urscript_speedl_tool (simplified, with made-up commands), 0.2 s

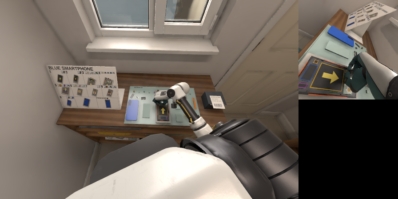R 74 674 386, -1 100 0, -96 -1 28, 0, tips 18 36 106, 19 55 107, 7 44 74, -10 40 65, -22 39 59. Base. Camera 708, 0 85 53, 100 0 0

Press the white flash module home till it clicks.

speedl(in_tool([0.000, 0.000, 0.000, 0.00, 0.00, 0.00]), a=5)
rq_move(255)
set_thumb([0.000, 0.006, 0.002])
set_index([0.001, -0.012, 0.002])
set_middle([0.000, 0.000, -0.005])
set_ring([0.000, -0.001, -0.008])
set_little([0.005, 0.000, -0.007])
set_base([0.000, 0.000, 0.00])
